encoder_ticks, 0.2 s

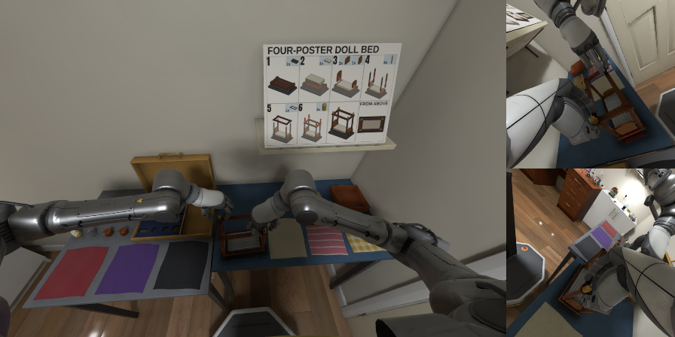R joints 29 40 -49 137 60 -81 -18, 405 -64 203, 6 -7 -100, -13 99 -8, 28, tips 15 28 134, 26 72 135, 6 73 135, -11 44 70. L joints 47 59 -71 131 60 -45 1, 468 99 202, 1 -2 -100, -17 99 -2, 28, tips 15 -29 134, 25 -73 136, 6 -73 135, -11 -74 131. Torso joints 863. Base. Head -4 45. Camera 136 -5 784, 70 -5 -71, -7 -100 0
2375,2499,1493,3604,2731,1128,1840,28,15,28,134,26,72,135,6,73,135,-11,44,70,2585,2723,1236,3539,2733,1534,2059,28,15,-29,134,25,-73,136,6,-73,135,-11,-74,131,863,0,0,2048,2003,2560

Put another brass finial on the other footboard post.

2375,2499,1493,3604,2731,1128,1840,28,15,29,134,26,73,135,6,72,135,-11,43,71,2585,2723,1236,3539,2733,1534,2059,28,15,-29,134,25,-74,135,6,-73,135,-11,-74,132,863,0,0,2048,2003,2559
